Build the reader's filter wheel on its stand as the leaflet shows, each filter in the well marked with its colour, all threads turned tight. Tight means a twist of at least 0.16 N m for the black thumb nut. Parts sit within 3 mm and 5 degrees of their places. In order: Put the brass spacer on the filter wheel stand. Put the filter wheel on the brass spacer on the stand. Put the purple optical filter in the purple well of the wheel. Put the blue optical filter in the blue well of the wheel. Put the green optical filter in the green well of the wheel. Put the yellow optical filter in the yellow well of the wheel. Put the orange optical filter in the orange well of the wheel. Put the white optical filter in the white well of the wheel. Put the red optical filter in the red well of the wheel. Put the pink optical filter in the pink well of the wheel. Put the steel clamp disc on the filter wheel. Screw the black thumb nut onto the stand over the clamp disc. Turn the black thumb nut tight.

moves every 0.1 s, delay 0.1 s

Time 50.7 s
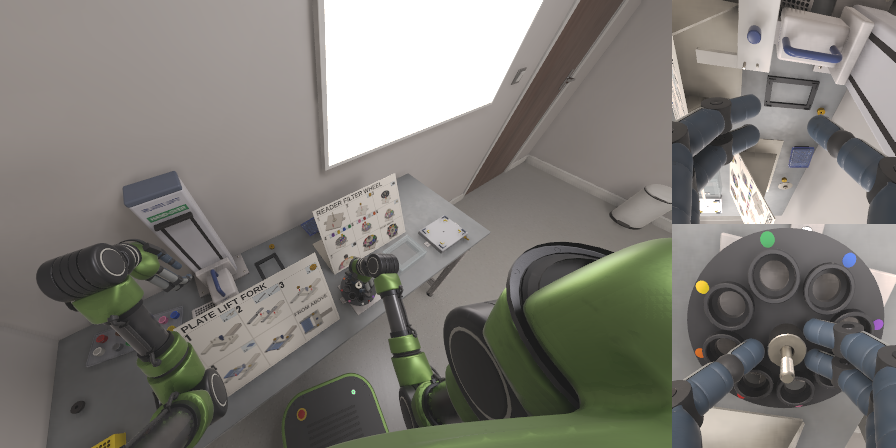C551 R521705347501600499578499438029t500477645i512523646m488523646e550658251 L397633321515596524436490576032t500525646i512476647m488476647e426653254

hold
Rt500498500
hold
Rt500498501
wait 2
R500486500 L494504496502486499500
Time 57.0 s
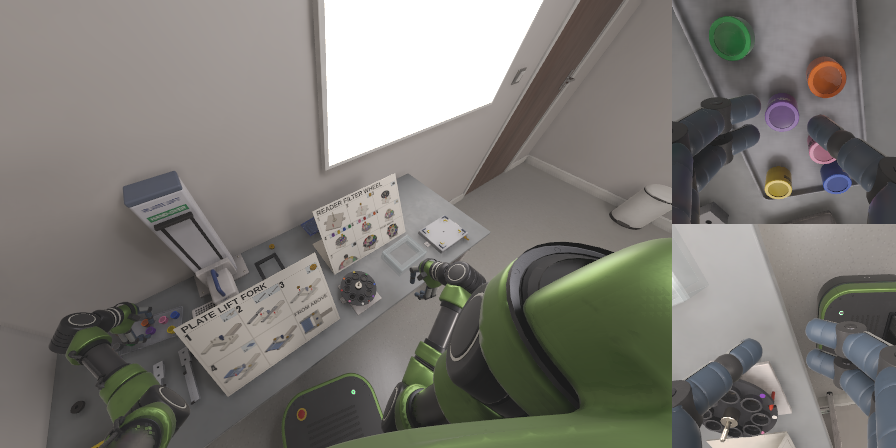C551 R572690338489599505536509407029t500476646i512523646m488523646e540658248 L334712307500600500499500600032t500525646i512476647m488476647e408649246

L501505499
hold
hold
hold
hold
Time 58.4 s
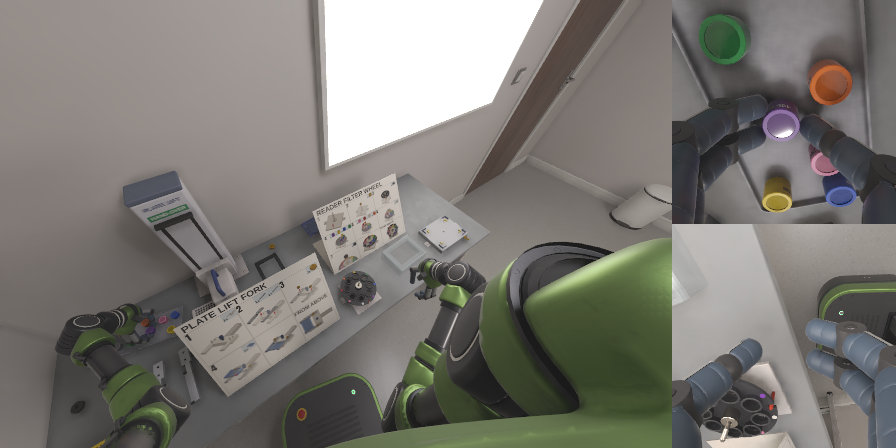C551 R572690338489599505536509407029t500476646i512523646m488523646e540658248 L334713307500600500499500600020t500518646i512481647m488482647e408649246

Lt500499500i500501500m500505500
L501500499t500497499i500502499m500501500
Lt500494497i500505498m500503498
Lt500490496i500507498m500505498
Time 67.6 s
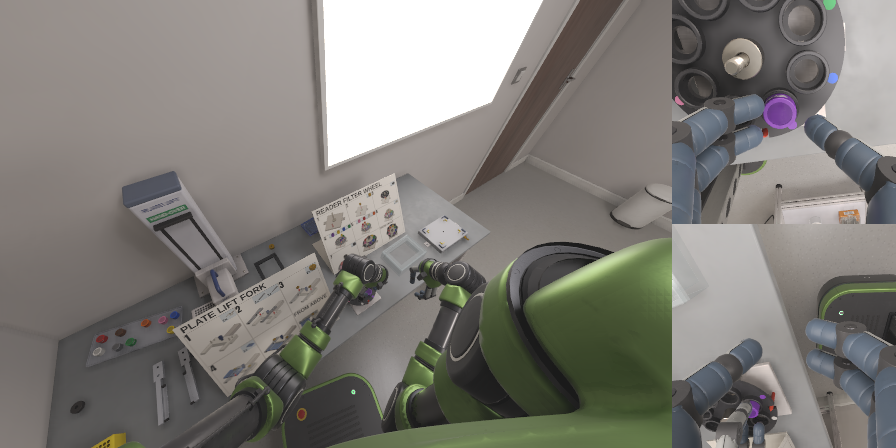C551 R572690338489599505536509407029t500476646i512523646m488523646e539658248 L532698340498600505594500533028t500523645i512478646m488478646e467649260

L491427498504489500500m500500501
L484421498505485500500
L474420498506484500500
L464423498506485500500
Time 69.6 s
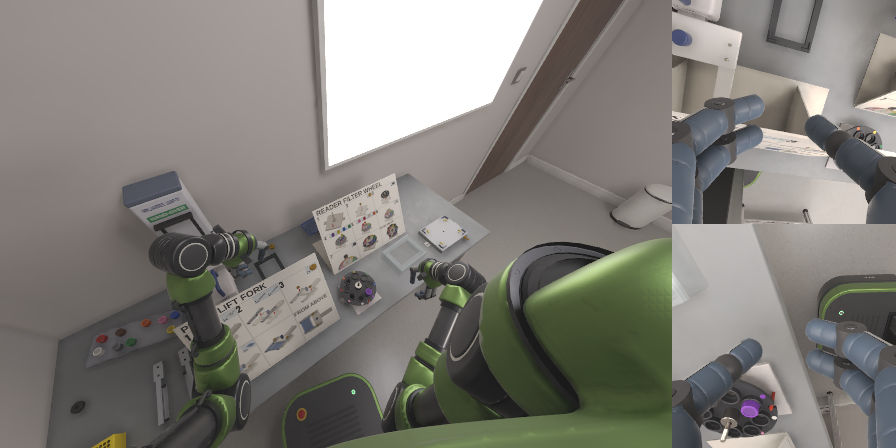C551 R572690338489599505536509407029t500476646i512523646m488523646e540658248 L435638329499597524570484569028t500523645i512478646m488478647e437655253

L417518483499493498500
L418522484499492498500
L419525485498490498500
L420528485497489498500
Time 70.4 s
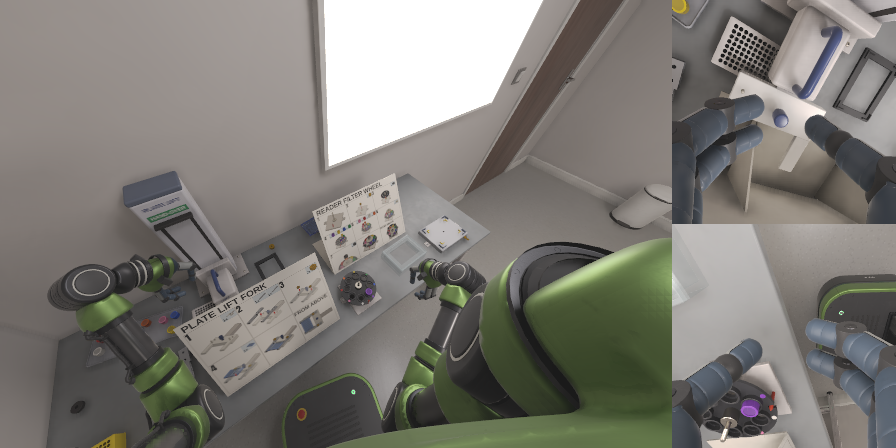C551 R572690338489599505536509407029t500476646i512523646m488523646e540658248 L384655321501598519552483584028t500523645i512478646m488478647e423654246

L429547496494478497500
L433552498494476497500
L439558501493473498500
L445563502493471498500
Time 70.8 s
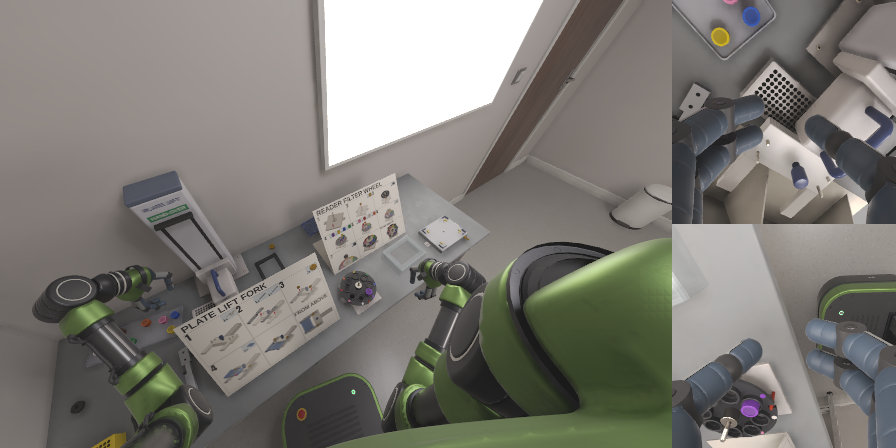C551 R572690338489599505536509407029t500476646i512523646m488523646e540658248 L363671320502599513529487595028t500523645i512478646m488478647e418653246

L455567503492469499500
L465568503492468500500
L478565503492468501500
L488557503493471501500
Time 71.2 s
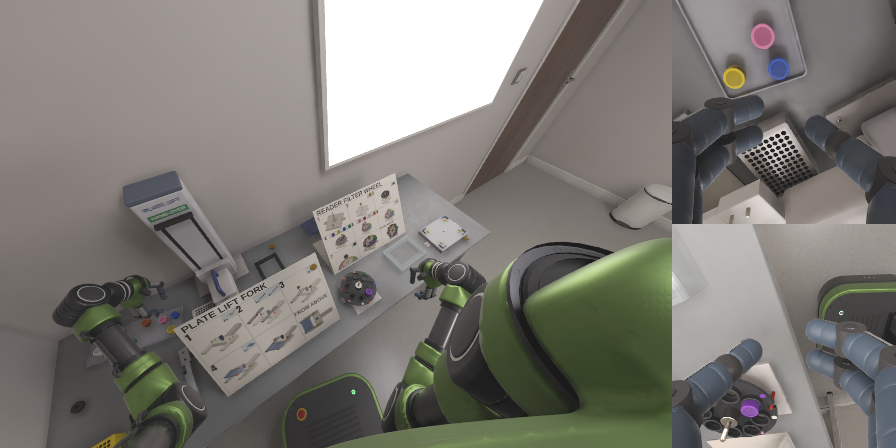C551 R572690338489599505536509407029t500476646i512523646m488523646e540658248 L350692321501600504495496600028t500523645i512478646m488478647e416652247

L495539502496480502500
L499521501498489502500
hold
hold
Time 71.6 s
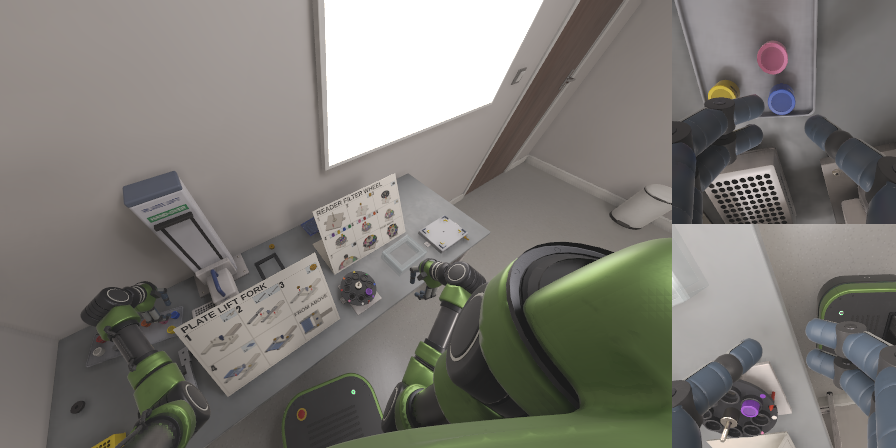C551 R572690338489599505536509407029t500476646i512523646m488523646e540658248 L348702321500600500478500597028t500523645i512478646m488478647e418652247

hold
hold
L501499500500500500500
L501501500t500502500i500498500m500498500
L501507500
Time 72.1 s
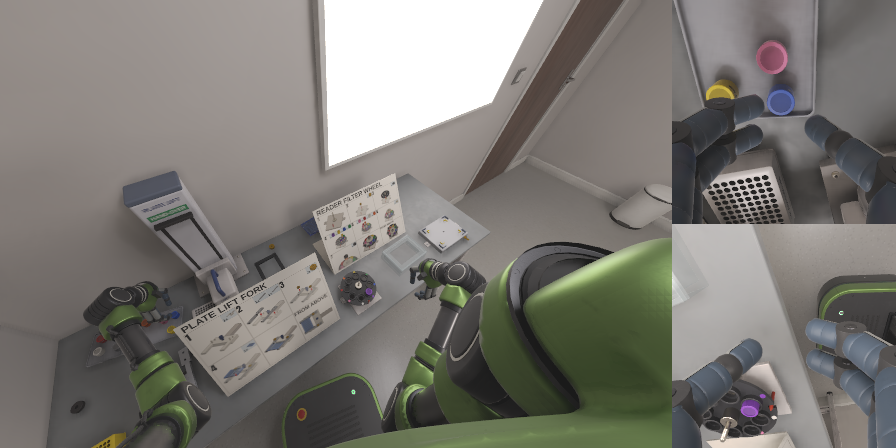C551 R572690338489599505536509407029t500476646i512523646m488523646e540658248 L348702321500600500477500597028t500523645i512478646m488478647e418652248

L502514500500499500500
L502521499
L502525499
L501523499
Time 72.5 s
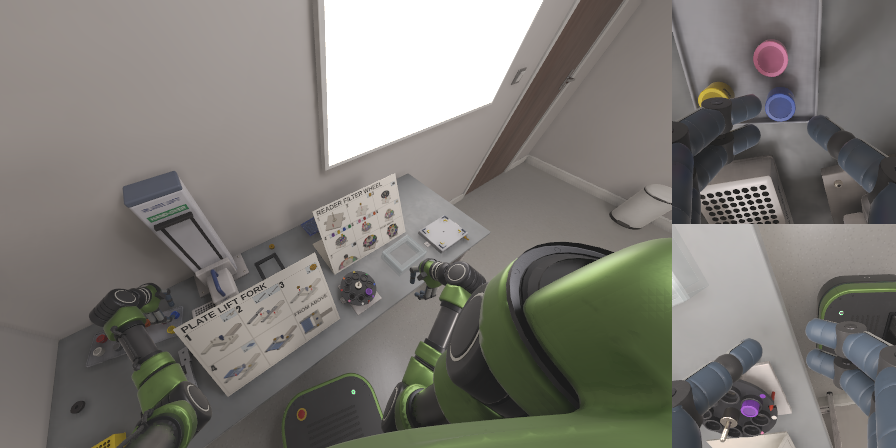C551 R572690338489599505536509407029t500476646i512523646m488523646e540658248 L349708321500600500477500597031t500525645i512476647m488476647e418653247

L500519499500500500500
L500511499
L500505499
hold
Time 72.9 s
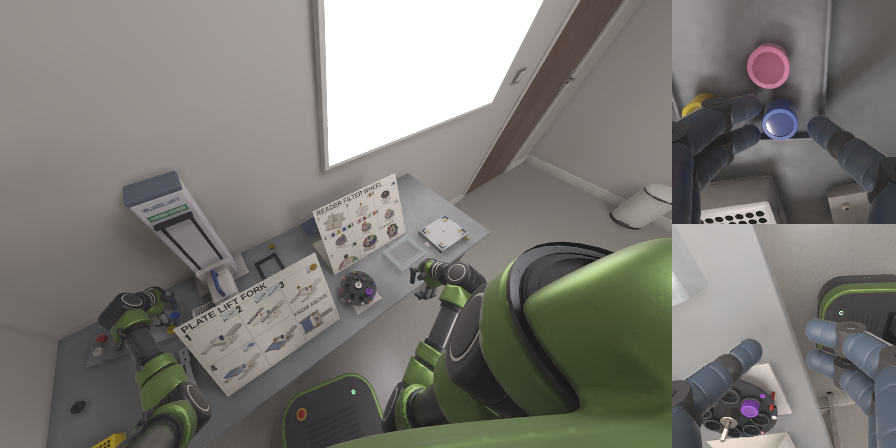C551 R572690338489599505536509407029t500476646i512523646m488523646e540658248 L349713321500600500477500597032t500525645i512476647m488476647e418652248

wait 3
L501499500
L502499500
hold
hold
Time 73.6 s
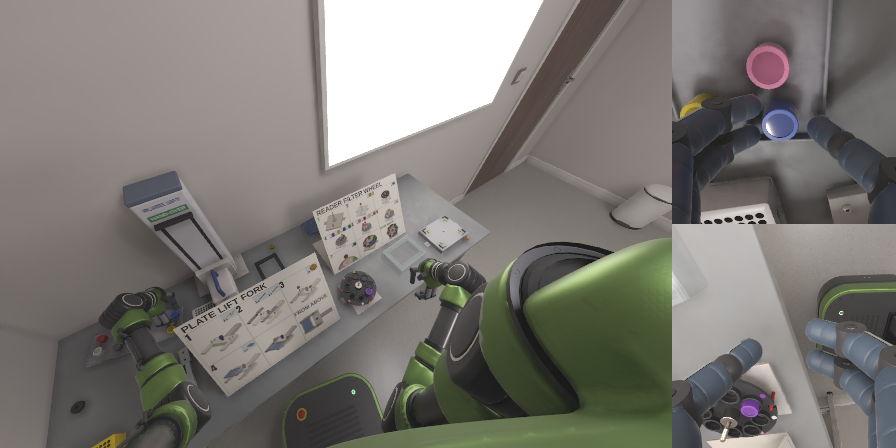C551 R572690338489599505536509407029t500476646i512523646m488523646e540658248 L349713321500600500477500597032t500525645i512476647m488476647e418653248

hold
Lt500496500i500504500m500505500
L500500498500499500500i500505500m500506500
L500500498500498500500t500496500i500505500m500506500
Lt500496500i500505500m500506500
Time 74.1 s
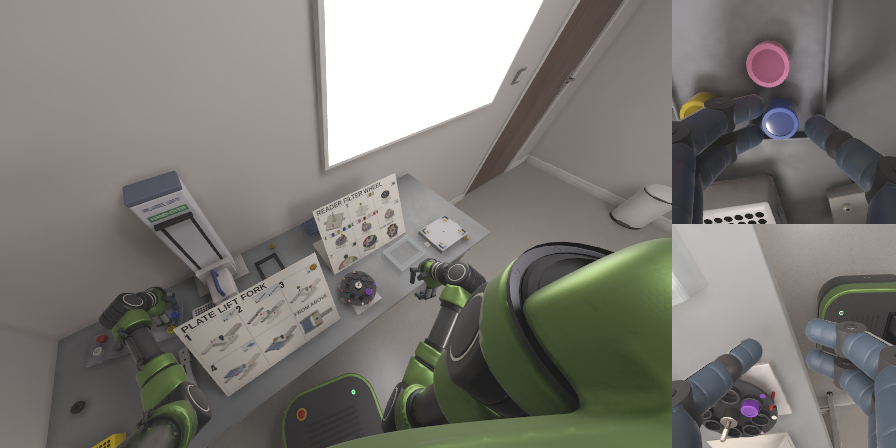C551 R572690338489599505536509407029t500476646i512523646m488523646e540658248 L349713321500600500476500597024t500522645i512480647m488481647e418653247

L500499499500498500500t500496500i500505500m500506500
L500499500500498500500t500496500i500505500m500506500
Lt500499500i500501500m500502499
L500499500500498500500t500496498i500502499m500504498
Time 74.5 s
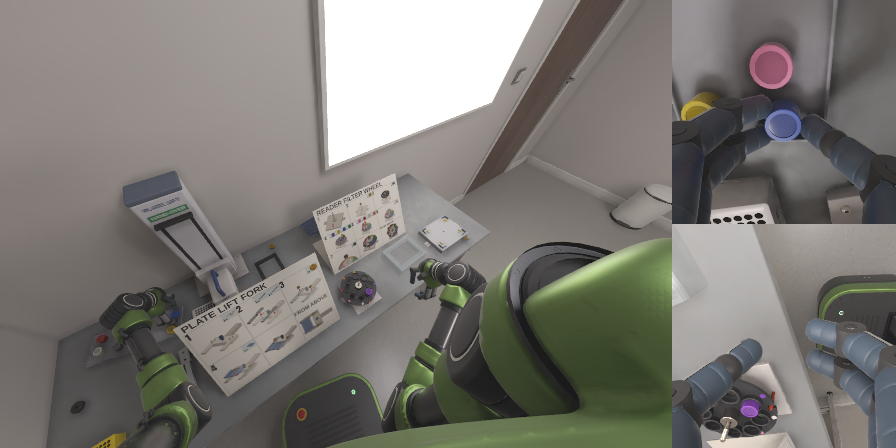C551 R572690338489599505536509407029t500476646i512523646m488523646e540658248 L349713321500600500474500597018t500519646i512484647m488485648e418653247

L500499499500498500500t500492497i500505498m500506497
Lt500491496i500506497m500507497
L501497499500498500500t500492497
L501494499i500506498
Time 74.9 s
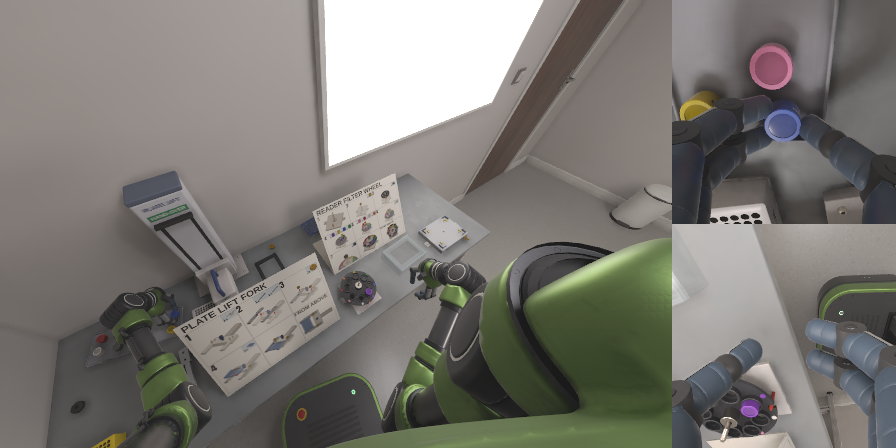C551 R572690338489599505536509407029t500476646i512523646m488523646e540658248 L349713321500600500472500596016t500518645i512484646m488485647e418653247

L502483500501503500500m500507498
L502472500502507500500
L503457500504511500500
L505445499507513499500
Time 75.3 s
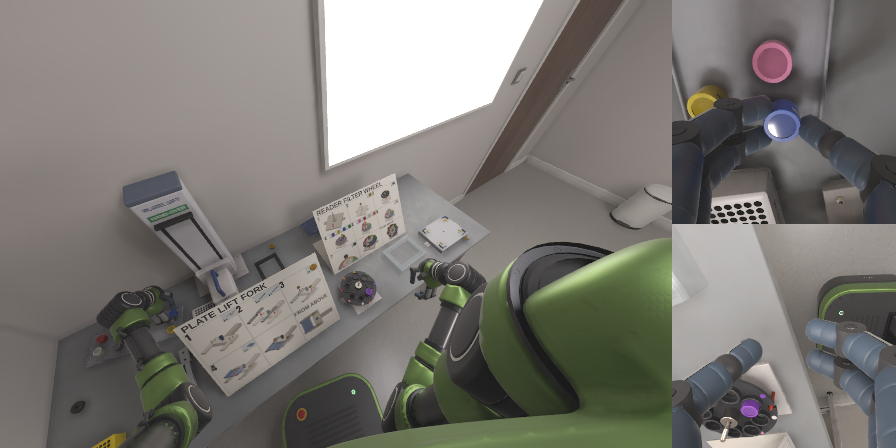C551 R572690338489599505536509407029t500476646i512523646m488523646e540658248 L349708321500600501475499597016t500518645i512484646m488485647e419653247

L509435498509516499500
L516429498510517499500
L526426499509519499500
L535426499509519499500
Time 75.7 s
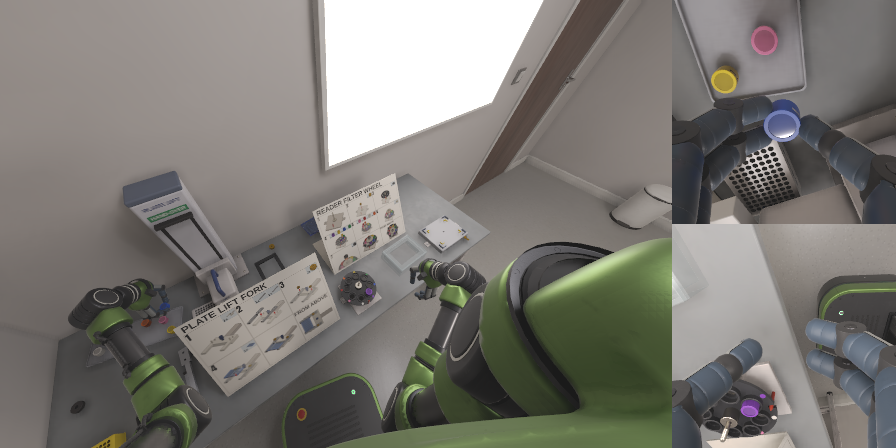C551 R572690338489599505536509407029t500476646i512523646m488523646e540658248 L352688321501599510492490599016t500518645i512484646m488485647e419653245

L546430501508520499500
L555435502507520499500
L564442504506520500500
L569448506505520500500
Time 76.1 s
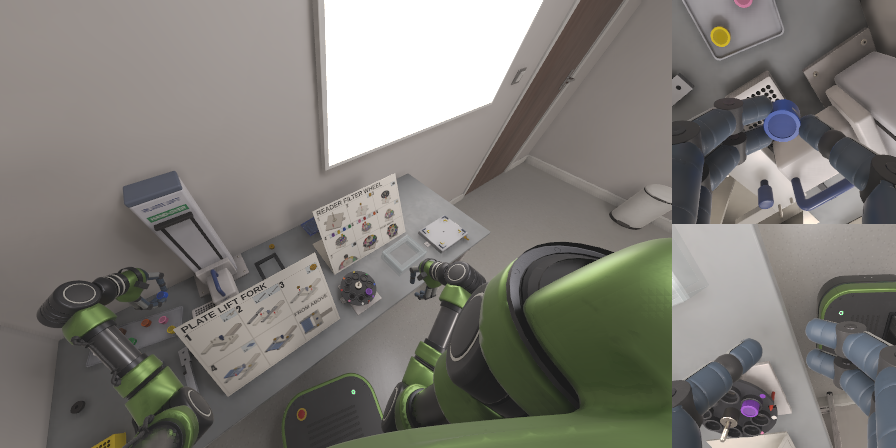C551 R572690338489599505536509407029t500476646i512523646m488523646e540658248 L366666322504598518513481597016t500518645i512484646m488485647e421654245

L574455508504520500500
L577461509503520500500
L579466510502520500500
L581469512502521500500
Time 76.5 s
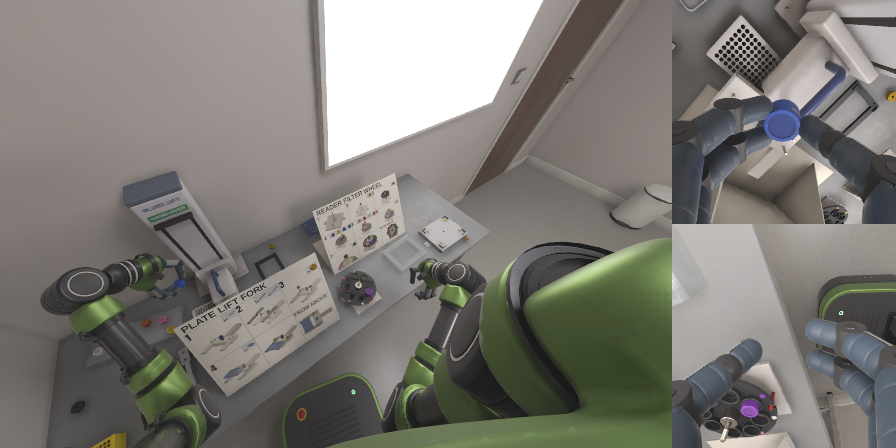C551 R572690338489599505536509407029t500476646i512523646m488523646e540658248 L388652325507597521533477592016t500518645i512484646m488485647e425654247

L582472514501521501500
L582474515501521501500
L583477515500521501500
L583478516500521501500
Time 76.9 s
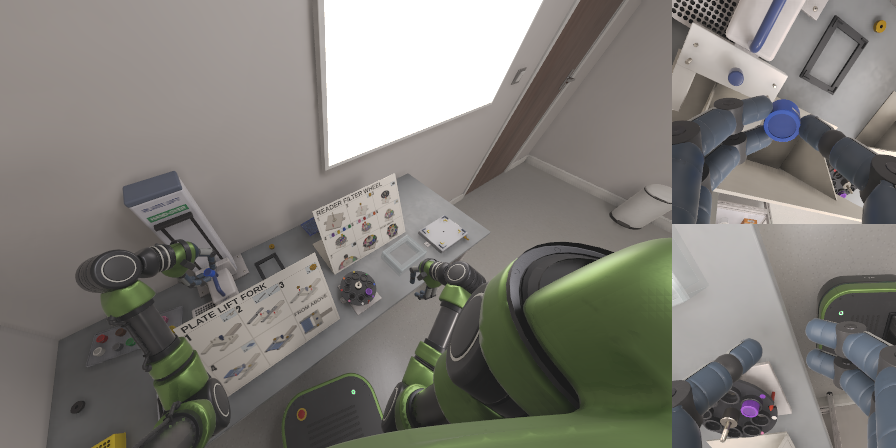C551 R572690338489599505536509407029t500476646i512523646m488523646e540658248 L414643329510597521553477581016t500518645i512484646m488485647e429654252

L584481517499522501500
L584482517499522501500
L584484517499523501500
L585486517499523501500
